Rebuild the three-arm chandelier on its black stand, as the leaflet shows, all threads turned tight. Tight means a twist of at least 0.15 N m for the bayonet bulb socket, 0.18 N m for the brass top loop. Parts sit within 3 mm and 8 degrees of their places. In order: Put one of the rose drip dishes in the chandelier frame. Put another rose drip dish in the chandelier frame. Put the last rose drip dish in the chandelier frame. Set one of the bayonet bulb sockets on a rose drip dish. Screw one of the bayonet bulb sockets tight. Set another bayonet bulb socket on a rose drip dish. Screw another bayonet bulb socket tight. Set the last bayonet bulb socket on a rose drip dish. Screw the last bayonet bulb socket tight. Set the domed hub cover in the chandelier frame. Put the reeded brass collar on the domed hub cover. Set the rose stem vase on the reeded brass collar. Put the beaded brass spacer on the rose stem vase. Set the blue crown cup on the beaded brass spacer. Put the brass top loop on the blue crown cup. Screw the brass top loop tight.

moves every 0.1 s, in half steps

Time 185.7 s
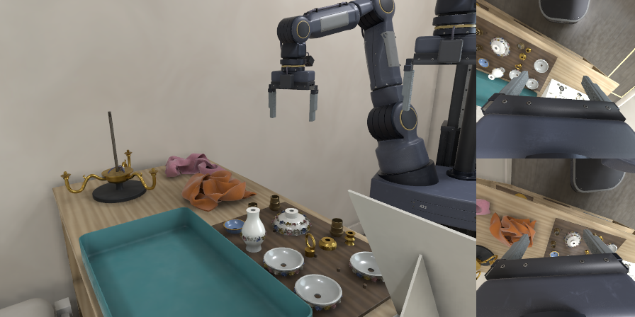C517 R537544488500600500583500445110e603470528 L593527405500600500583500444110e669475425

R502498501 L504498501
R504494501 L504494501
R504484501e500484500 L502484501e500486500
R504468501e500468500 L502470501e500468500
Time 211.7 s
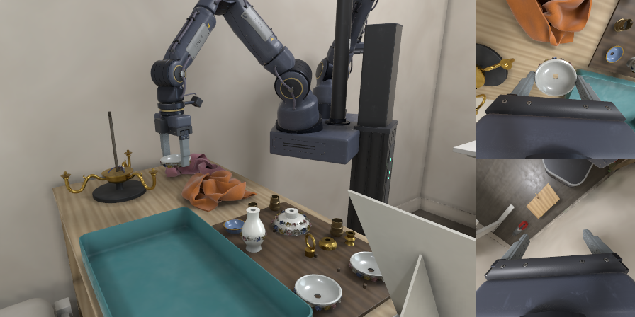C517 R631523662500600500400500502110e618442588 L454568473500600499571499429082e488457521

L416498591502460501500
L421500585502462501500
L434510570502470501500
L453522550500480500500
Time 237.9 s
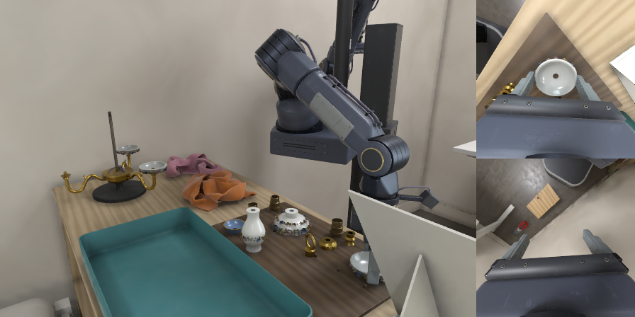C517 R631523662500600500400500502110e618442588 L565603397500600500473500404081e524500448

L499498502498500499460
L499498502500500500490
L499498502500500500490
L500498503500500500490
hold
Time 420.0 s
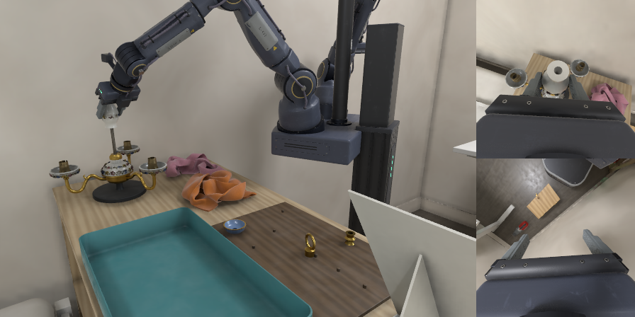C517 R632523661500600500400500502110e619443588 L399544511446570547566500575054e495459498

L503564500
L503564500
L503564500e478532476
L501552498e482530477
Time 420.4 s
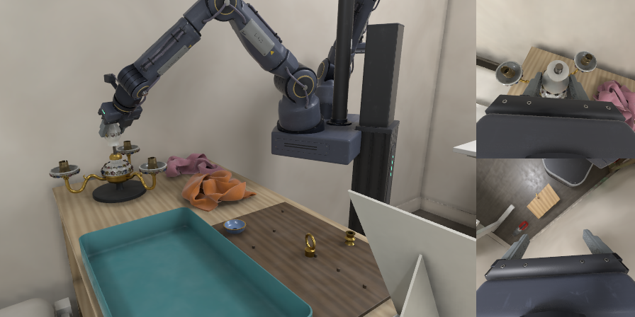C517 R632523661500600500400500502110e619442588 L399558511446570547566500575054e490465495

L503542500e486524486
L503526500e490516494
L503514500
L503504500
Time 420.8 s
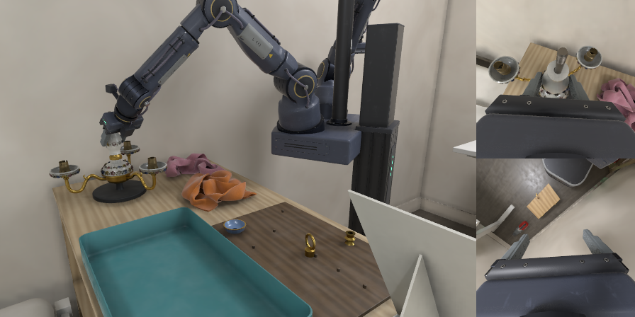C517 R632523661500600500400500502110e619442588 L399563511446570547566500575054e487469493

L503500500
hold
hold
L503500500500500500522
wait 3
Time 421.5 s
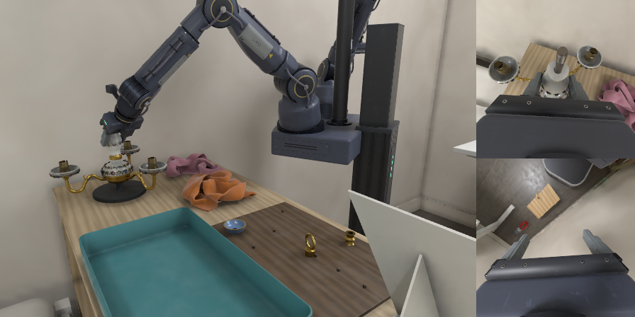C517 R632523661500600500400500502110e619442588 L399563511446570547566500575057e487469493

hold
hold
L502496501
hold
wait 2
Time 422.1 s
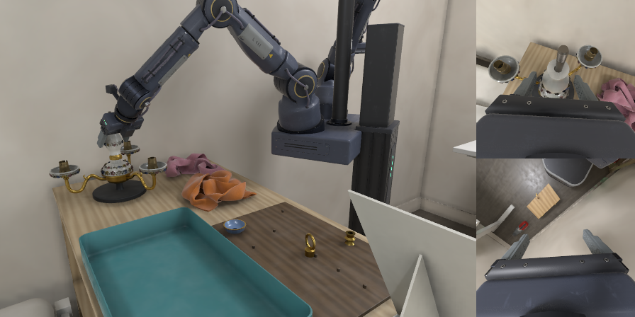C517 R632523661500600500400500502110e619442588 L399563511446570547566500575076e487469493

L513482490
L526464478
L542448465
L552444457
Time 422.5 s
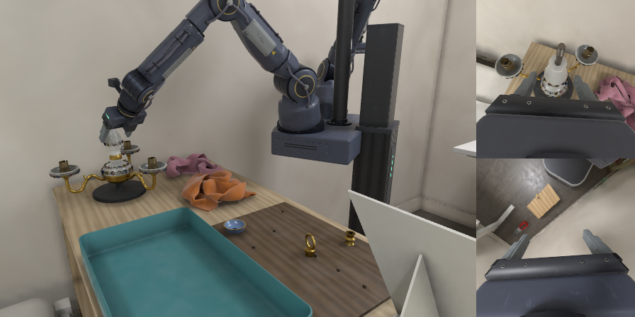C517 R632523661500600500400500502110e619442588 L404557506446570547566500575076e493464492

L565452445
L577466436
L591486435497504497500
L602500437494508492496
